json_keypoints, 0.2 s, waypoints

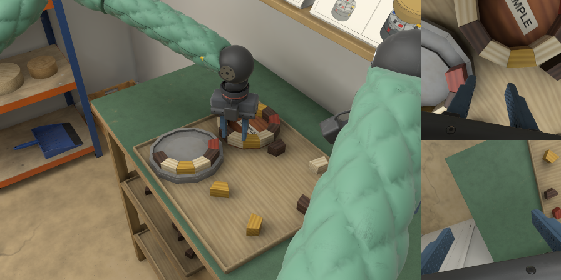R 834 -344 337, 0 0 -100, 0 100 0, 110. L 849 133 82, -1 0 -100, 77 -64 -1, 42. Camera 452 -649 823, 29 70 -66, 91 -42 -4
{"right": {"points": [834.6, -343.7, 457.3, 834.5, -408.7, 337.3, 834.5, -278.7, 337.3]}, "left": {"points": [849.8, 132.5, 202.1, 872.6, 113.2, 81.9, 825.1, 152.7, 82.4]}}

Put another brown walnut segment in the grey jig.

{"right": {"points": [836.6, -343.5, 456.0, 836.4, -408.4, 335.9, 836.3, -278.4, 336.0]}, "left": {"points": [901.3, 112.1, 195.8, 916.9, 85.8, 75.7, 885.3, 138.9, 75.8]}}
